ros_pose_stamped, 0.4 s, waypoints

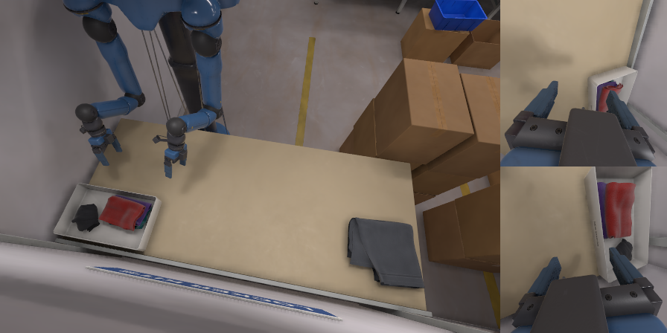R 470 -196 196, 40 17 -90, 91 0 41, 94. L 478 119 200, 45 -12 -88, 85 -23 47, 94. Base. Camera 848 526 1186, -41 -7 -91, -18 98 0
right_pose: {position: {x: 0.4695, y: -0.1957, z: 0.1964}, orientation: {x: 0.674, y: 0.703, z: 0.207, w: 0.087}}
right_gripper: {position: 0.0938}
left_pose: {position: {x: 0.4776, y: 0.1185, z: 0.2005}, orientation: {x: 0.769, y: 0.592, z: 0.147, w: 0.190}}
left_gripper: {position: 0.0940}
base: {forward: 0.0000, left: 0.0000, turn_left: 0.000}

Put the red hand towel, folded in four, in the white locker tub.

finished: true
